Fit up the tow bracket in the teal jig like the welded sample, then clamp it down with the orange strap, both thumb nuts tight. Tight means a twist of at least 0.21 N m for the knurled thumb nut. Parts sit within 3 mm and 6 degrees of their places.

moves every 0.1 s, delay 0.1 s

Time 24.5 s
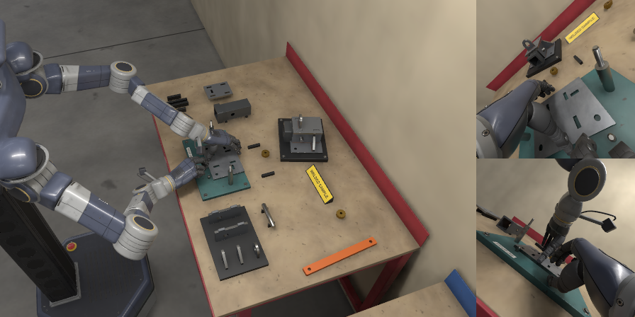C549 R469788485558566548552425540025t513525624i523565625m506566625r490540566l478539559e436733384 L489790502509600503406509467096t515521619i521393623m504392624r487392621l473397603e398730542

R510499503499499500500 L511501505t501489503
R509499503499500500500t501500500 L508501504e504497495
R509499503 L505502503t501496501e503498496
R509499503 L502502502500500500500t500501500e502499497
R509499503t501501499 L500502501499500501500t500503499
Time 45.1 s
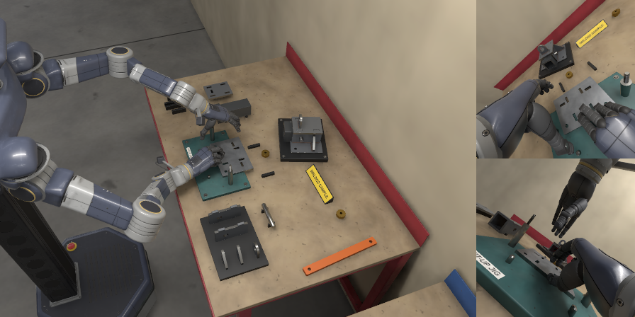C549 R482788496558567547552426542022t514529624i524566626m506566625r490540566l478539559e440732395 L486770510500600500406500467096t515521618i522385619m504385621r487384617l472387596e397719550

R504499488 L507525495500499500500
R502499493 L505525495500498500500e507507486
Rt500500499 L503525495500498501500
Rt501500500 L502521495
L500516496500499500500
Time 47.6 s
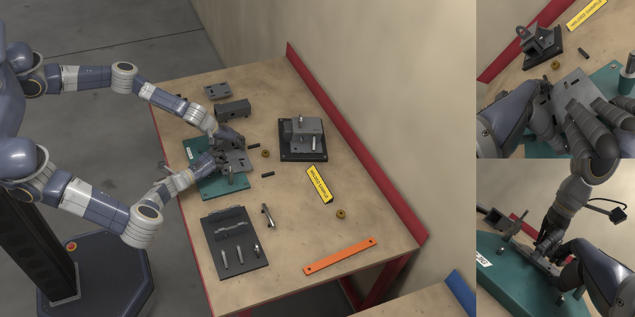C549 R484788491558567547552426542024t515527624i524566626m506566625r490540566l478539559e439731391 L490791507493600498407492463096t515521618i522385619m504385620r487384617l472387596e401727539

hold
hold
hold
hold
hold
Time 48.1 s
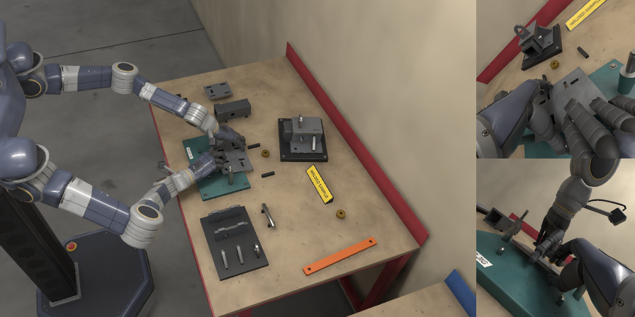C549 R484788492558567547552426542024t515527624i524566626m506566625r490540566l478539559e439731391 L490791507492600498407492464096t515521618i522385619m504384619r487384617l472387596e401727538

Lm500502502
hold
hold
L498506501m500503502
hold
L497506500
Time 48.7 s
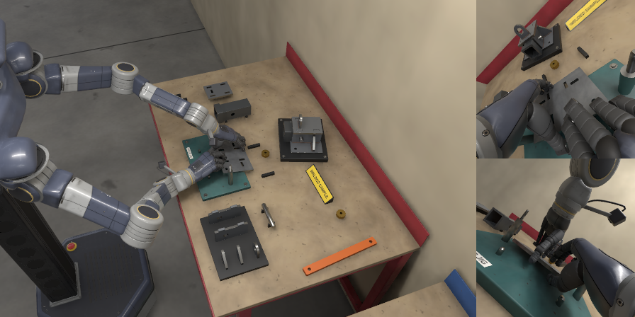C549 R484788492558567547552426542024t515527624i524566626m506566625r490540566l478539559e439731391 L490791507492600498407492464096t515521618i522385619m504384620r487384617l472387596e401727538

Lm500503502
R500500501 Lm500504502
R502500501 L497504501
R504500501
R505500501 Lm500505502
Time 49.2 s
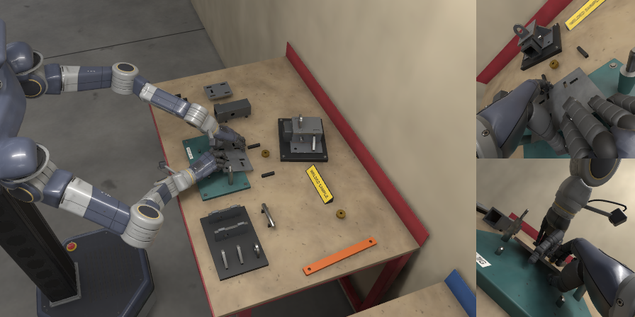C549 R485788492558567547552426542024t515527624i524566626m506566625r490540566l478539559e439731391 L490791507492600498407492464096t515521618i522385619m504383620r487384617l472387596e401727538

R504500501
R503499501 Lm501506502
R501499501
hold
hold
hold
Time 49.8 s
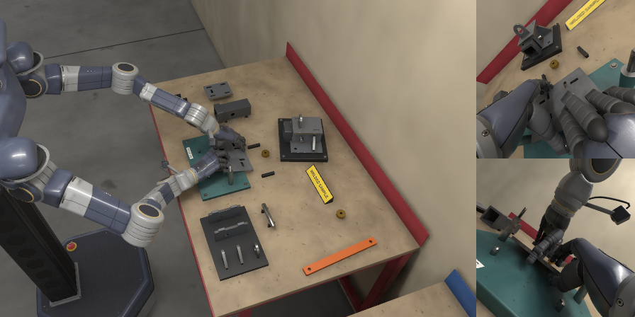C549 R487788492558567547552426542024t515527624i524566626m506566625r490540566l478539559e439731392 L490791507492600498407492464096t515521618i522385619m504384620r487384617l472387596e401727538

Rt500505500i500495500m500496500 Lm500506502
hold
Rt500505500i500494500m500496500 Lm500507502
Rt500504500i500494500m500496500
Rt500504500i500494500m500496500
Rt500504500i500494500m500496500
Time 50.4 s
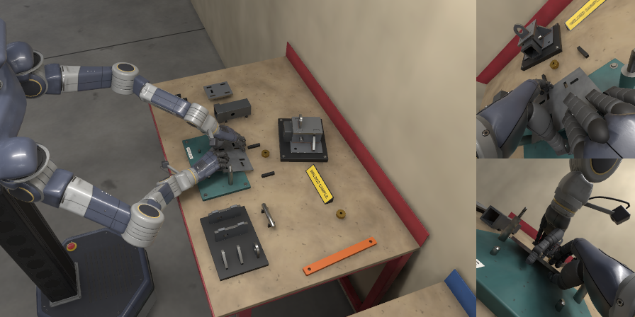C549 R487788492558567547552426542012t515533624i524559626m506561625r490540566l478539559e439731392 L490791507492600498407492464096t515521618i522385619m504384620r487384617l472387596e401727538

Rt500499500i500499499m500495500 Lm500507502
hold
Rt500500499m500495500
Rt500503499i500499500m501500500
Rt501509498i499496499m500498499r500500499 Lm500508502
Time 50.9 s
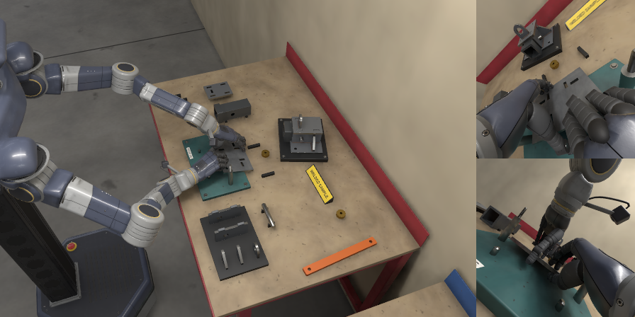C549 R487788492558567547552426542010t515531625i524558625m506555626r490540566l478539559e439731392 L490791507492600498407492464096t515521618i522385619m504384620r487384617l472387596e401727538

Rt501515496i499494498m500496497r500500497l501500498
Rt501517495i498493497m499493496 Lm500508503
Rt501515495r500500497l501501497
Rr500500497
Rt501513496i499493498l501500498
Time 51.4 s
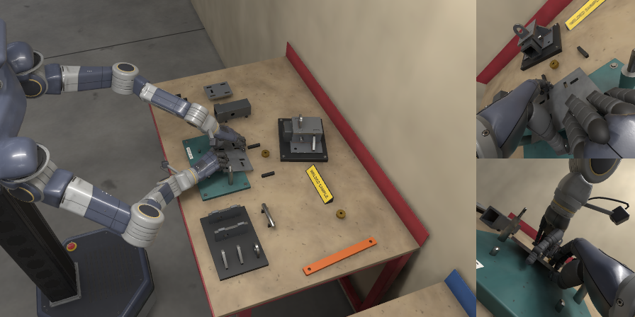C549 R487788492558567547552425542007t515535624i523557625m506556625r490540563l479539557e439731392 L490792507492600498407492464096t515521618i522385619m504384620r487384617l472387596e401727538

Rm500492496r500500497l500500498
Lm500509503
Rr500501497l500500498
L497503500
Rr500501498l500501498 L497502500
L497499500m500509503
